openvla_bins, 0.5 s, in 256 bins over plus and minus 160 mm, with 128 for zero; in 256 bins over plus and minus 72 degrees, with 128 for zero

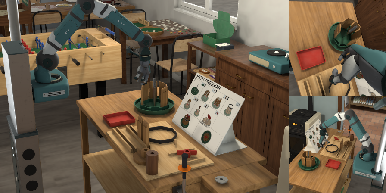R -30 -65 2357, -33 93 -17, 44 32 84, 22, tips 17 21 107, 17 73 108, 6 43 75. Base. Camera 1882, 0 -93 -37

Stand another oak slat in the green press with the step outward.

125 143 90 128 210 161 58 128 128 128 128 128 128 128 128 128 128 128 128
